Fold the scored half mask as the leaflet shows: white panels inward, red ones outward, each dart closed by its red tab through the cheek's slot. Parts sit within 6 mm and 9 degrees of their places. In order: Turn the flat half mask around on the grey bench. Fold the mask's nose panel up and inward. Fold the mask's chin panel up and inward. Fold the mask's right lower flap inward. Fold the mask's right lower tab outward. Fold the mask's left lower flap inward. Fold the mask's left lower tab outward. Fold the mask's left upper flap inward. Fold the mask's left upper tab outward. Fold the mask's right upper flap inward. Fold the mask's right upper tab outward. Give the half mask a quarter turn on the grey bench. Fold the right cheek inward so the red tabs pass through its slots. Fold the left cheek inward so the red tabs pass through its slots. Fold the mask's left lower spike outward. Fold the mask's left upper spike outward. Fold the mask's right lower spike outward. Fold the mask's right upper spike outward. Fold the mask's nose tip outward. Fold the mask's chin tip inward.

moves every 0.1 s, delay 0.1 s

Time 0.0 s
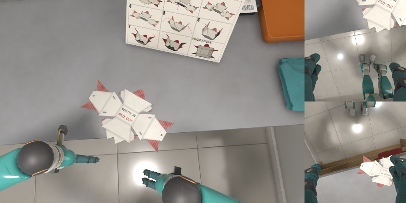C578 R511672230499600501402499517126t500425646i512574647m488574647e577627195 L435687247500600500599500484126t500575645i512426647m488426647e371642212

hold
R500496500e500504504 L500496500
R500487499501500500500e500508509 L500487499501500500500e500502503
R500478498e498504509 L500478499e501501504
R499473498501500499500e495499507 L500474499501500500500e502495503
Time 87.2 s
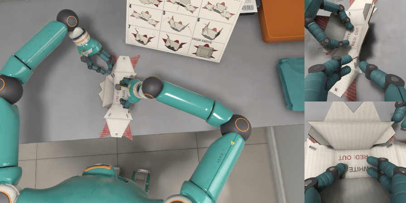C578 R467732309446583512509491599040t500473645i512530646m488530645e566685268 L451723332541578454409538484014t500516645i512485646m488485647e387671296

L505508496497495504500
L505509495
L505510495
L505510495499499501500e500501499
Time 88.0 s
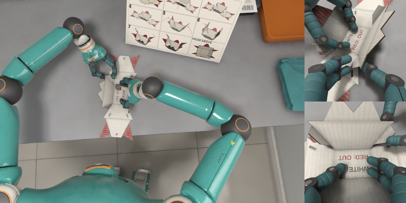C578 R467732309446583512509491599040t500473645i512530646m488530645e566685268 L454727327540579453411521460014t500516645i512485646m488484647e385671296

L499499496494489506500m500502499
L499500499499498501500m500503499
L500499499505511493500
L501498497510521487500
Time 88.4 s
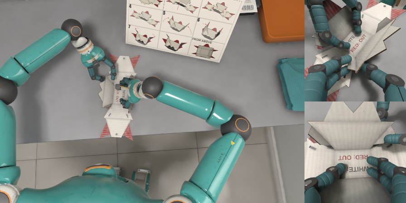C578 R467732309446583512509491599040t500473645i512530646m488530645e566685268 L453727325540579453416511448014t500516645i512485646m488484647e383670296

L500498496511521486500e494501499
L499498496509516490500m500503499
L499497496505511494500
L499498495502506496500
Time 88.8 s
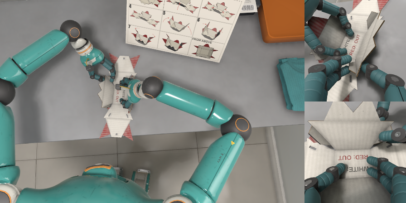C578 R467732309446583512508491599040t500473645i512530646m488530645e566685268 L453726323540579454409533476014t500516645i512485646m488484647e381671295

L499498495
L498498495500499501500
hold
hold
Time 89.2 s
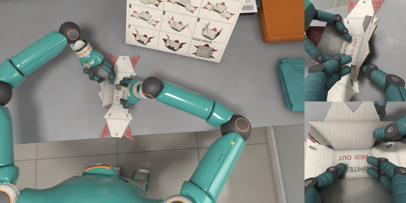C578 R467732309446583512508491599040t500473645i512530646m488530645e566685268 L453725321540579453409536481014t500517645i512485646m488485647e378671294

Lt500499500
hold
hold
Lt500499500
Lm500503499
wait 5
Lm500504499
Lt500498499
hold
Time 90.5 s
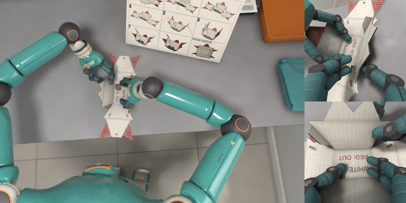C578 R467732309446583512508491599040t500473645i512530646m488530645e566685268 L452724321540579453408535480014t500517646i512485646m488485647e378671294

hold
hold
hold
Lt500498500
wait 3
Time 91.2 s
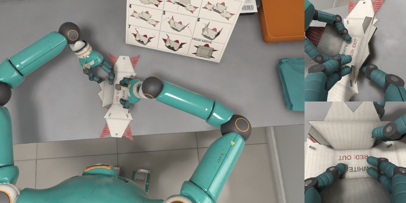C578 R467732309446583512508491599040t500473645i512530646m488530645e566685268 L452724321540579453408535481014t500516646i512485646m488485647e378671294

hold
hold
hold
hold
Lt500498499
hold
hold
hold
hold
Lt500499499
hold
hold
hold
hold
hold
Lm500503499
hold
hold
Lt500498500
hold
hold
hold
Lt500498499
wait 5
Lm500502499
hold
hold
Lt500498500
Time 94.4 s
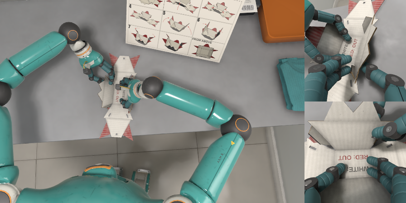C578 R467732309446583512508491599040t500473645i512530646m488530645e566685268 L452725321540579453408535481014t500516645i512485646m488485647e378671294

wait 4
Lm500503499
hold
hold
hold
Lt500503499i500496500m500499500
L501500501499499500500t500507499i500493500m500495500
L502500502499498501500t500508499m500494500
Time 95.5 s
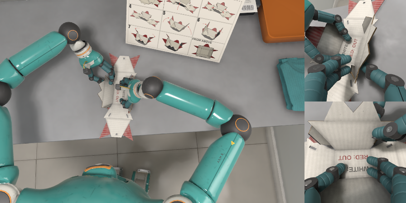C578 R467732309446583512508491599040t500473645i512530646m488530645e566685268 L452724321540579453408535480017t500517645i512484646m488484647e378671294

L502500502499498501500m500495500
L502500502499499501500t500502500i500498500
L502500502499499501500t500500501
L502499502499498501500
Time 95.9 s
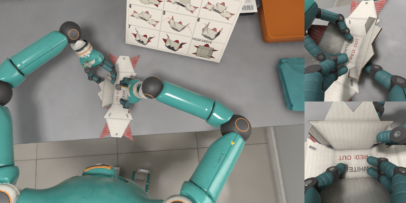C578 R467732309446583512508491599040t500473645i512530646m488530645e566685268 L453724321540579453408533477028t500524645i512478646m488478647e379670295

L498495504
L495490505
L494488506
L494489506
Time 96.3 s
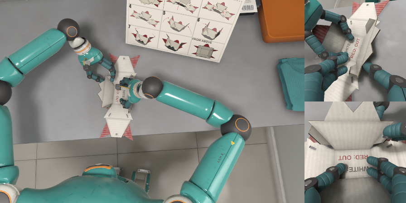C578 R467732309446583512508491599040t500473645i512530646m488530645e566685268 L452721323540579453409533476028t500523646i512478646m488478647e379669295

L496494504
L498498502
hold
hold
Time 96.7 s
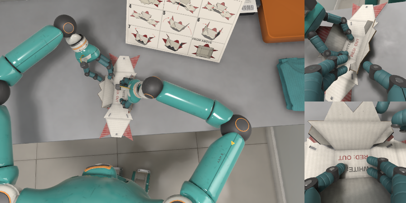C578 R467732309446583512508491599040t500473645i512530646m488530645e566685268 L451718324541579453409533476028t500523646i512478646m488478647e379668295

L493503498502505496500
L487506496504509493500
L491509495503507495500
L500511495501504497500
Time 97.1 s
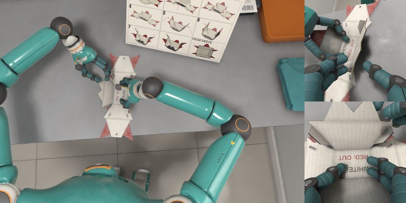C578 R467732309446583512509491599040t500473645i512530646m488530645e566685268 L447720323542578453409539484028t500523646i512478646m488478647e376669294

L505512494e500503500
L506512495500500500500
L504507498
L502504502
